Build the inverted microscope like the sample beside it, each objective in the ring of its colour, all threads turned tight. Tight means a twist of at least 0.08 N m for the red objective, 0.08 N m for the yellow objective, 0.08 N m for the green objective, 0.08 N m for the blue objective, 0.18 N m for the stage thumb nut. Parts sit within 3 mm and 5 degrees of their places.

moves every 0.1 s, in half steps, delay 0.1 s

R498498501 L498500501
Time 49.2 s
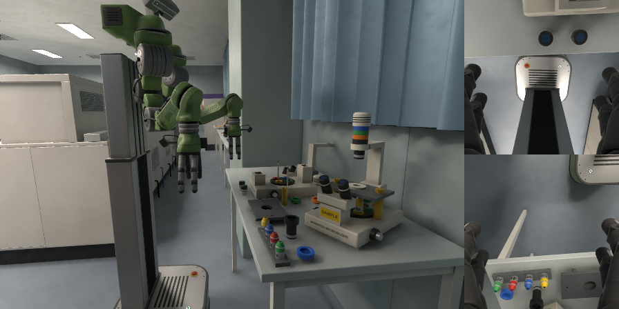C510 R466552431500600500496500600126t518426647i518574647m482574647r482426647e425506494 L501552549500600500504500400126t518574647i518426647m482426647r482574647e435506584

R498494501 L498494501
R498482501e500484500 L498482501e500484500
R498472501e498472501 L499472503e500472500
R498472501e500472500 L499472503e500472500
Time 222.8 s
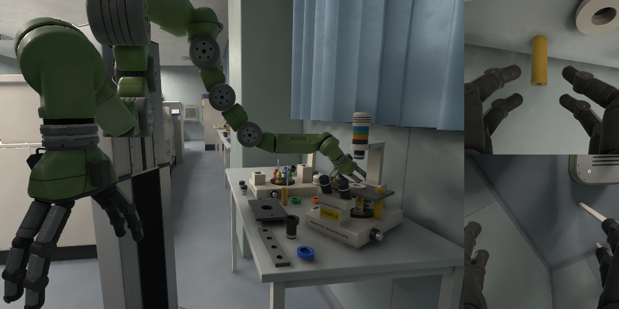C510 R449547324500600500538500592126t518426647i518574647m482574647r482426647e437503398 L633577502567570525464500593044t519529646i518470646m482470646r482530647e515522487

L532506508
L531508511
L529508511
L525506511
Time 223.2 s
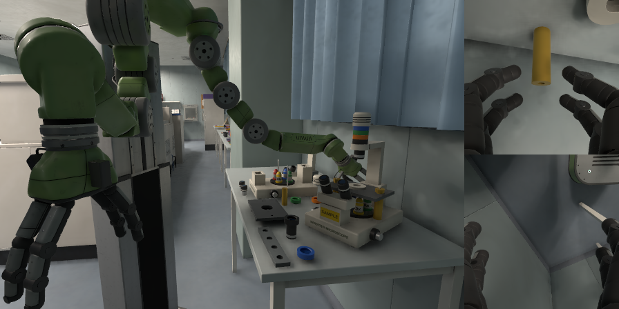C510 R449547324500600500538500592126t518426647i518574647m482574647r482426647e437503398 L639578504567569526464500593044t519529646i518470646m482470646r482530647e522518487

L513502506
L503498503
hold
hold
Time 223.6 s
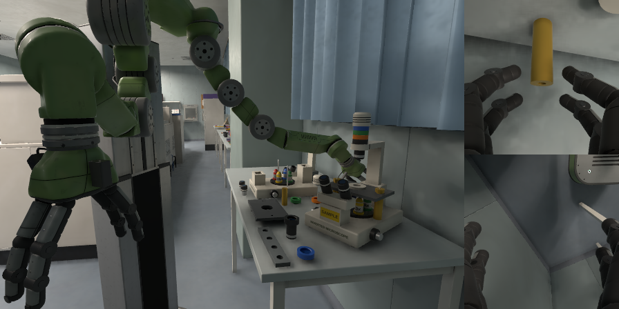C510 R449547324500600500538500592126t518426647i518574647m482574647r482426647e437503398 L643579505567569526464500593044t519529646i518470646m482470646r482530647e526515488

hold
hold
L497498499
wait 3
Lt500496500i500505500m500505500r500495500
hold
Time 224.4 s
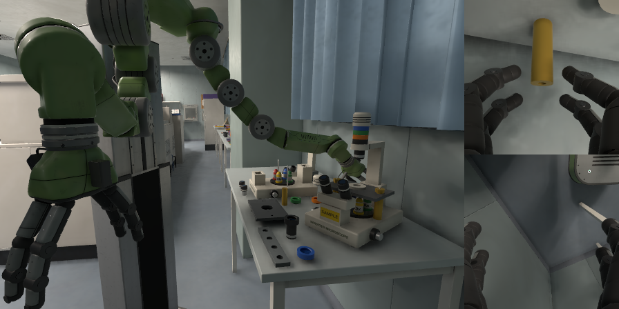C510 R449547324500600500538500592126t518426647i518574647m482574647r482426647e437503398 L643579505567569526464500593043t519529646i518470646m482470646r482530647e526515488

Lt500496500r500495500
Lt500496500i500504500m500504500r500495500
Lt500496500i500504500m500504500r500495500
Lt500496500i500504500m500504500r500495500
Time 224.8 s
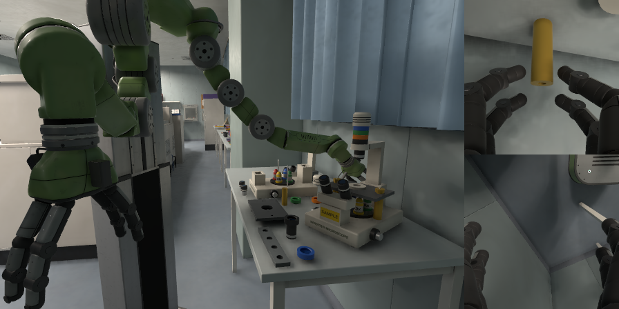C510 R449547324500600500538500592126t518426647i518574647m482574647r482426647e437503398 L643579505567569526464500593034t519524646i518475646m482475646r482524647e526515488

Lt500496500i500504500m500504500r500495500
Lt500496500i500504500m500504500r500495500
Lt500496500i500504500m500504500r500495500
Lt500496500i500504500m500504500r500495500
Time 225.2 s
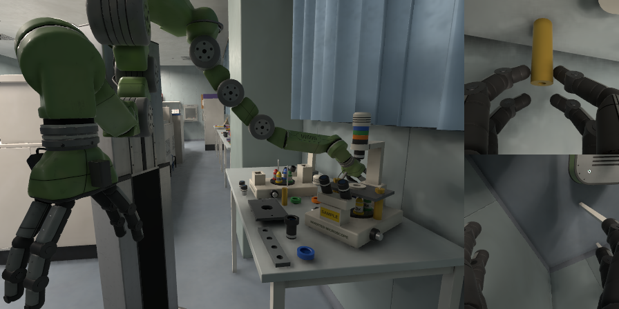C510 R449547324500600500538500592126t518426647i518574647m482574647r482426647e437503398 L643579505567569526464500593022t519519646i518480646m482480646r482518647e526515488

Lt500501500i500504500m500504500r500495500
Lt500501500i500499500m500504500r500495500
Li500499500m500504500r500495500
Lm500504500r500495500
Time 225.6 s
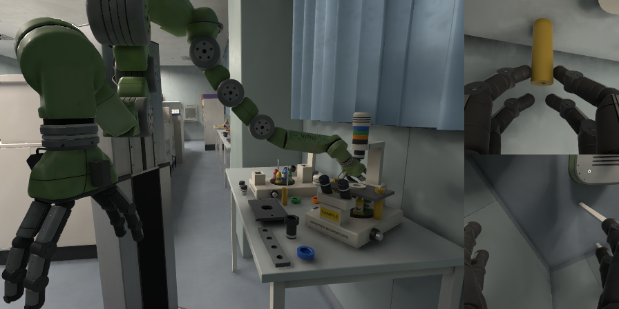C510 R449547324500600500538500592126t518426647i518574647m482574647r482426647e437503398 L643579505567569526464500593022t519519647i518481647m482485646r482512647e526515488

Lm500504500r500495500
Lm500504500r500494500
Lm500504500
Lm500504500
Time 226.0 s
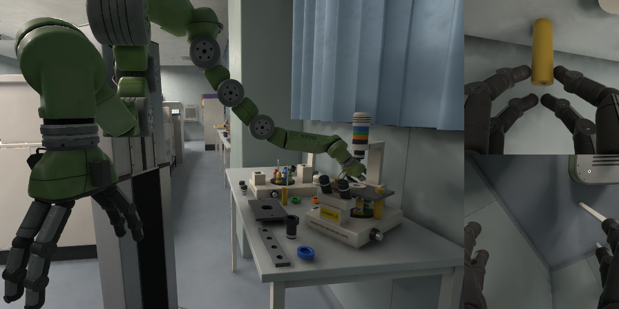C510 R449547324500600500538500592126t518426647i518574647m482574647r482426647e437503398 L643579505567569526464500593022t519519647i518481647m482489646r482506647e526515488

Lm500505500
Lm500505500
Lt500495498i500506498m500506497r500492496
Lt500488495i500518493m500516491r500481490
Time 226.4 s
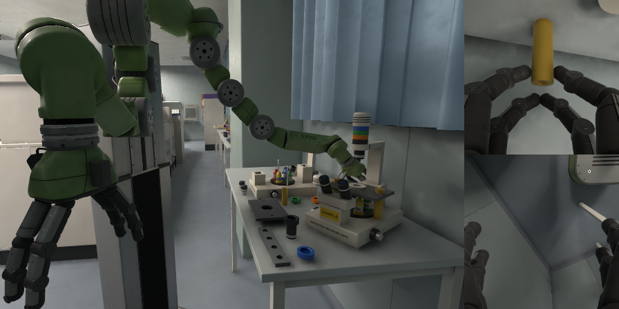C510 R449547324500600500538500592126t518426647i518574647m482574647r482426647e437503398 L643579505567569526464500593022t519519647i518481647m482492647r482506648e526515488

Lt500481492i500527488m500525485r500472483
Lt500481491i500528486m500527483r500471481
Lt500481492i500527487
Lm500527484r500472482
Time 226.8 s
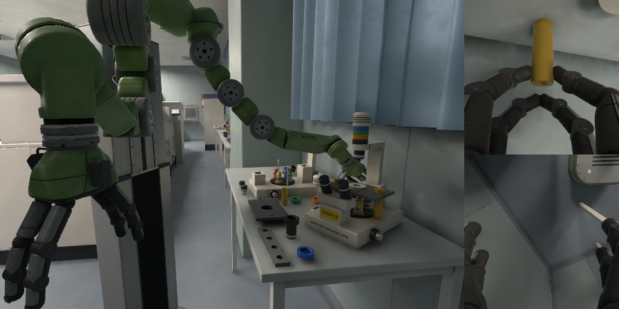C510 R449547324500600500538500592126t518426647i518574647m482574647r482426647e437503398 L643579505567569526464500593016t519516646i518484646m482493646r482503646e526515488

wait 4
L496496499
hold
L498496501
hold
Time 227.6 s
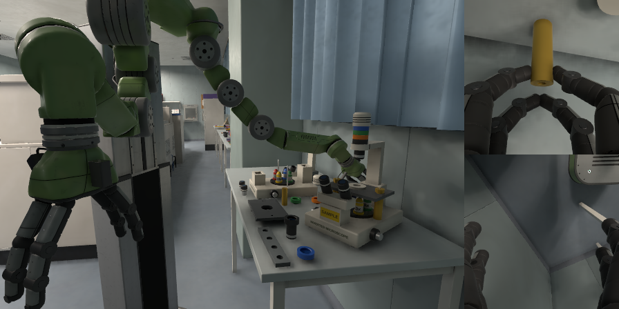C510 R449547324500600500538500592126t518426647i518574647m482574647r482426647e437503398 L643579505567569526464500593016t519516646i518484646m482493646r482503646e526515488

hold
L495472497
L487448494
L465426478501504502500
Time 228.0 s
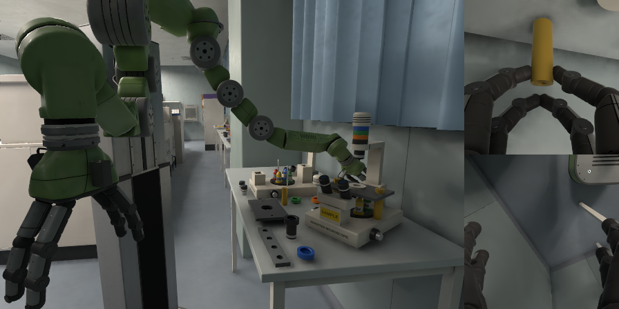C510 R449547324500600500538500592126t518426647i518574647m482574647r482426647e437503398 L642578505567569526464500593016t519516646i518484646m482493646r482503646e525515488

L438418464501508502500
L420416450501512502500
L413420447503516501500
L413422447503518501500
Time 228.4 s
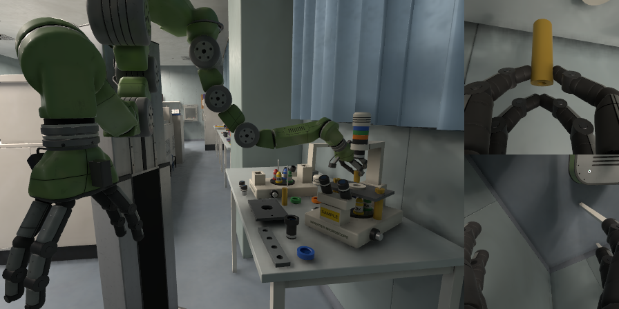C510 R449547324500600500538500592126t518426647i518574647m482574647r482426647e437503398 L629560497568570522470499596016t519516646i518484646m482493646r482503646e512522486

L417422445501518502500
L418422443499520503500
Re500498500 L419426440501522502500e454512496
L420430436501522502500
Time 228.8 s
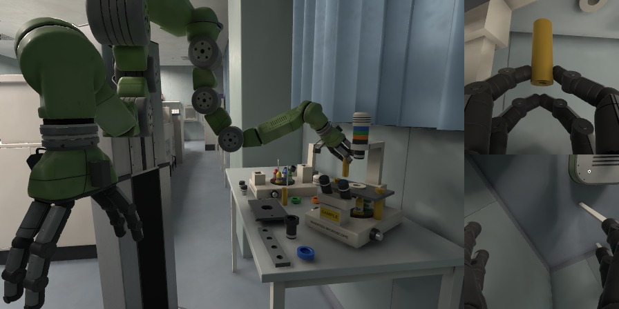C510 R449547324500600500538500592126t518426647i518574647m482574647r482426647e437503398 L612544485570571512484498599016t519516646i518484646m482493646r482503646e498526485

L420434429500520500500
L422436423500520500500
L423442418498520501500
L428444414497518499500
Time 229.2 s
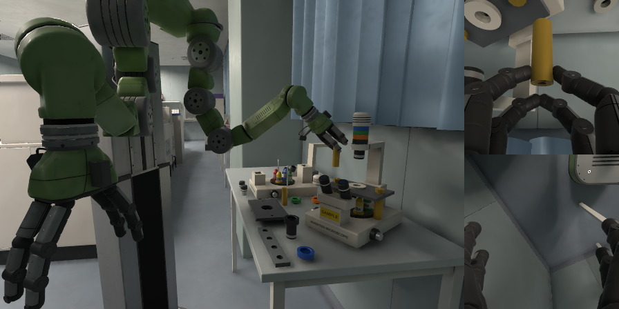C510 R449547324500600500538500593126t518426647i518574647m482574647r482426647e437502398 L596531469571570502499498600016t519516646i518484646m482493646r482503646e488527484

L431444413499518498500
L435446418499514498500
L438448428497512499500
L453458448
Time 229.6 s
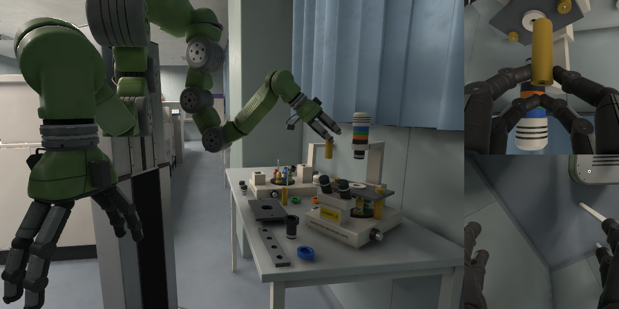C510 R449548324500600500538500593126t518426647i518574647m482574647r482426647e437502398 L582520451572569494510499600016t519516646i518484646m482493646r482503646e484526483

L469472470498504501500
L485486486
hold
hold
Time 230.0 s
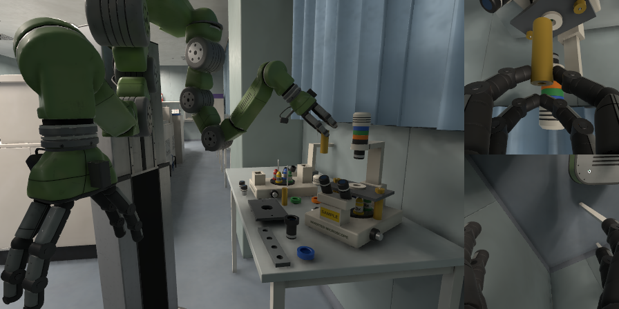C510 R449548324500600500538500592126t518426647i518574647m482574647r482426647e437502398 L576515445572569491512500599016t519516646i518484646m482493646r482503646e484524481

hold
hold
hold
hold
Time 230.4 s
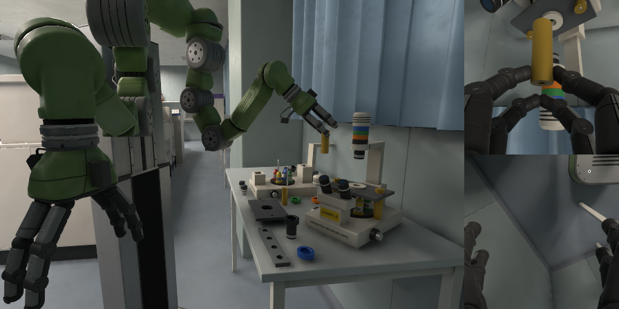C510 R449547324500600500538500592126t518426647i518574647m482574647r482426647e437502398 L576515445572569491512500599016t519516646i518484646m482493646r482503646e485524481

L497498503
hold
hold
hold
B499503502
